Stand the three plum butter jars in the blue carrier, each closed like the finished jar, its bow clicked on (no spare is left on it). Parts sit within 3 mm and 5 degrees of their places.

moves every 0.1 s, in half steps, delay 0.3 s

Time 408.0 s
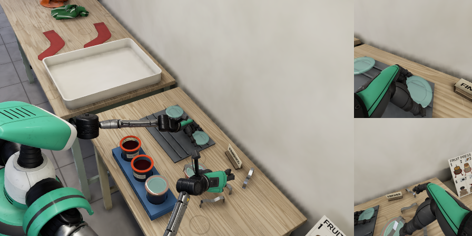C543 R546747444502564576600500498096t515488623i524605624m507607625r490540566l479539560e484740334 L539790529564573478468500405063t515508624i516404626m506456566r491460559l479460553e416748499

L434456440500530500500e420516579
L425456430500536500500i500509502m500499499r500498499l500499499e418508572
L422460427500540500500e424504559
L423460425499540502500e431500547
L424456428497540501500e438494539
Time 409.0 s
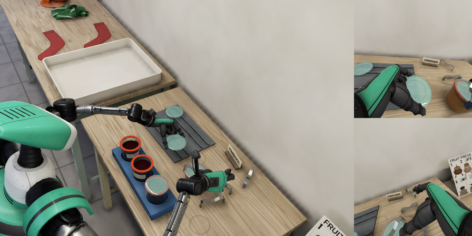C543 R546747444502564577600500498096t515488623i524605624m507607625r490540566l479539560e483740334 L510770502547573451428500430063t515507624i515402626m506455563r490457556l478458551e386751525

L425470426499542502500e467494512
L426478426500540500500e470498509
L434494434500534500500e474504506
L449504446497528501500e480508502
L466506467497520501500e487506501
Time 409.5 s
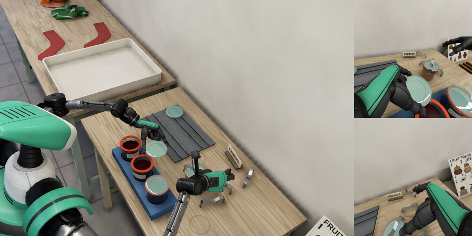C543 R546747444502564577600500498096t515488623i524605624m507607625r490540566l479539560e483740334 L488759481525574438407500463063t515506625i515402626m506455562r490457556l478458551e375748530

L482504482498512499500
L492502492
L497500497500502500500
hold
Lt500485502
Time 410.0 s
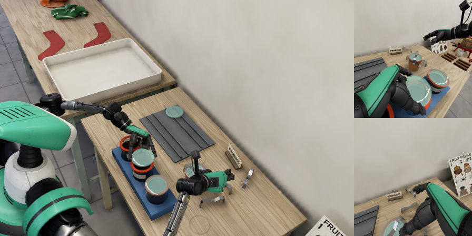C543 R546747444502564576600500498096t515488623i524605624m507607625r490540566l479539560e484740334 L477760471514573434402500480063t515506625i515402626m506455562r490457556l478458551e371750531

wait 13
Lt499486502i501513502
hold
hold
L500508496
L498518490
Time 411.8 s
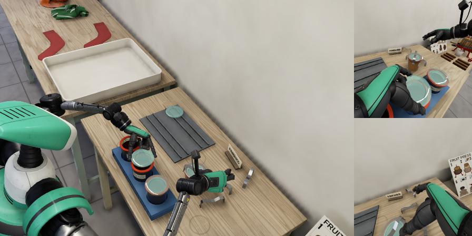C543 R546747444502564576600500498096t515488623i524605624m507607625r490540566l479539560e484740334 L477760471513573433402500481063t515506624i515402626m506455562r490457556l478458551e371750531

L498524490
L498522495502500501500
L499520497
L498514499t502486502
L500506500
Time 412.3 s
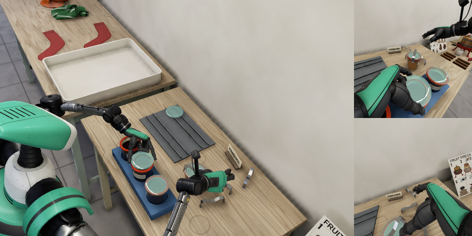C543 R546747444502564576600500498096t515488623i524605624m507607625r490540566l479539560e484740334 L477764469513573433402500481062t514506624i515402626m506455562r490457556l478458551e370751531

L502500501
L504498502
hold
hold
Lt500489502i500509502
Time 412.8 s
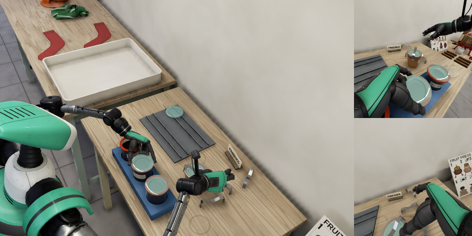C543 R546747444502564576600500498096t515488623i524605624m507607625r490540566l479539560e484740334 L477767469513574434402500481063t515506624i515402626m506455562r490457556l478458551e370752530

Lt500496501i500503501
Lt500501500i500499500
Lt500501500
Lt500501500i500499500
Lt500501500i500498500
Lt501503499i501495498m500501502r500501501l500501501
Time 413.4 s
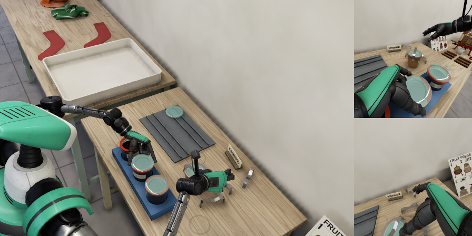C543 R546747444502564576600500498096t515488623i524605624m507607625r490540566l479539560e484740334 L477767469513574434402500481064t515508624i515402626m506455562r490457556l478458551e370752530

Lt501503499i500494498m500501505r500501502
Lm500501506r500502506l501502505
Lt500501500m500500506r500501504l501501503
Lm500500506r500502507l501502506
Lm500501505r500501505
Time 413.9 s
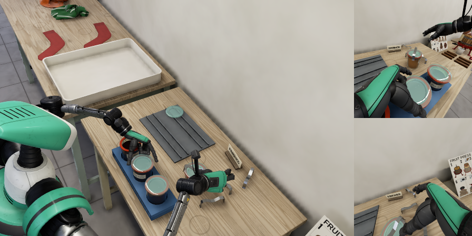C543 R546747444502564576600500498096t515488623i524605624m507607625r490540566l479539560e484740334 L477767469513574434402500481071t515512623i515396624m506456566r490458557l478459552e370752530

Ll500501504
Lm500500502r500500502
hold
hold
hold
hold
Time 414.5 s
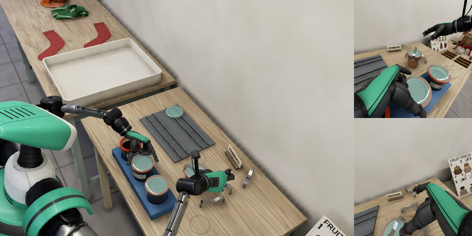C543 R546747444502564576600500498096t515488623i524605624m507607625r490540566l479539560e484740334 L477767469513574434402500481072t515513623i515395624m506456574r490460566l478461559e370752530

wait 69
L498496499
L498482499
L500466500500498500500
L501458507500492500500
L504462517500486500500
L510476545500480500500
L515490573500476500500
L521498597498470499500e477488508
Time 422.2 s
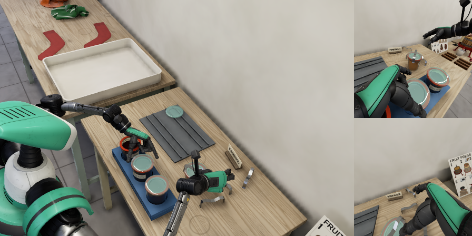C543 R546747444502564576600500498096t515488623i524605624m507607625r490540566l479539560e484740334 L477762469514574434402500479072t515513623i515395624m506456574r490460566l478461559e371750531

L525500608498466499500
L526498610500464500500
L526498610500464500500
L526500610500464500500
L526500610501464498500
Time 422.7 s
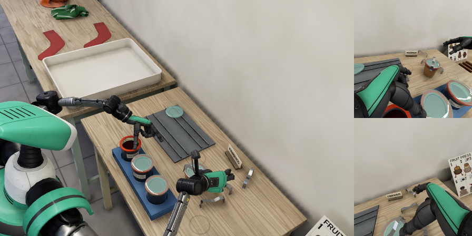C543 R546747444502564576600500498096t515488623i524605624m507607625r490540566l479539560e484740334 L482758487528573438409500459072t515513623i515395624m506456574r490460566l478461559e367747533

L527498608503464499500e508490501
L527498608502464501500e513488499
L526498610500464500500e520490498
L527500608501464498500
L527510607501464498500
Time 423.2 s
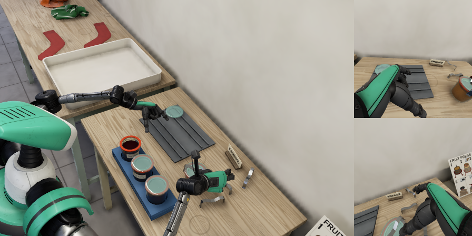C543 R546747444502564576600500498096t515488623i524605624m507607625r490540566l479539560e484740334 L490758519548573452429500430072t515513623i515395624m506456574r490460566l478461559e367746533

L527516607501462498500
L525532601500462500500
L526548595502462501500
L523566585502462501500e544510483
L522574578501464498500
